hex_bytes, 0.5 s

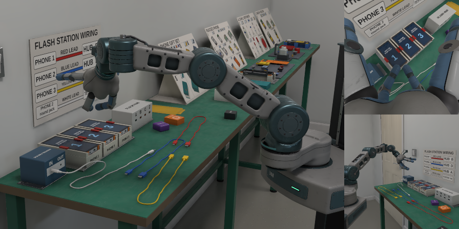R -227 434 1522, -29 73 61, 86 48 -17, 125, tips 0 -126 136, 128 0 134, 0 18 158, -18 0 157. Base. Camera 645, 1 29 96, 100 -3 0

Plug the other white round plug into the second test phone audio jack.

89C9248BD72C8C393E386800800800800800800800800800800800800800800800
